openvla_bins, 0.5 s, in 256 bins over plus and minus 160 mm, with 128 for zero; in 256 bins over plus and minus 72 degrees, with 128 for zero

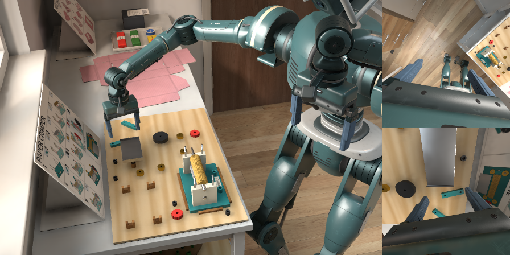R -235 9 1682, 4 81 58, -91 27 -31, 88. L 262 7 978, 4 81 58, -66 -42 63, 110. Base. Camera 1065, -4 -81 -58

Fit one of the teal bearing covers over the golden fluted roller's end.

112 134 149 128 127 127 205 128 128 128 128 128 128 255 128 128 128
